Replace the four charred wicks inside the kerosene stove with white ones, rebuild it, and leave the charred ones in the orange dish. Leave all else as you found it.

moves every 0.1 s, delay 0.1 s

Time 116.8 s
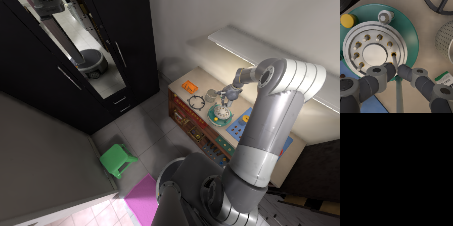C561 R604689375500600500489500599001t500487676i530606672m500511678r470606672e576558303

R500507500
R500509500
R500511498
R500513497
R500514497
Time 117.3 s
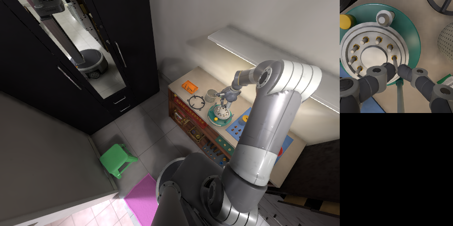C561 R604695374500600500489500599001t500487676i530606672m500511678r470606672e577560305

R501514497
R501512498
R500510499
R500508500
R500505500
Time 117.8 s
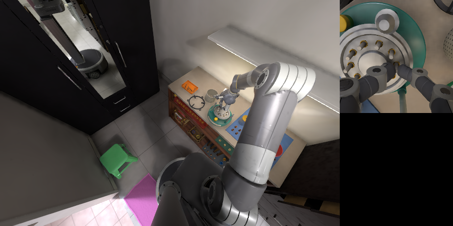C561 R605700373500600500489500599001t500487676i530606672m500511678r470606672e578563307

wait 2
Rt500506498i500501499m500490496r500501499
Rt500499500i500501500m500499500r500501500
R500503500t500498500i500501500m500501500r500501500
Rt500497500m500502500
R500501500t500496500m500503499
